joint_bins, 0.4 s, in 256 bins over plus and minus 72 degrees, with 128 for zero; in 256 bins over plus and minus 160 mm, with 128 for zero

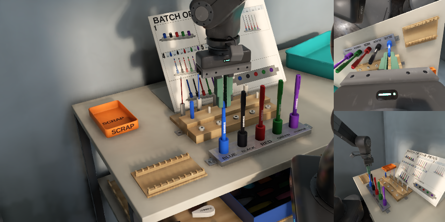R joints 18 15 116 0 49 -134, 326 -152 152, 0 0 -100, 90 45 0, 7. Torso joints 441. Camera 257 629 550, 22 -85 -47, -97 -21 -7

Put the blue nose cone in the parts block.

128 120 123 128 141 88 14 128
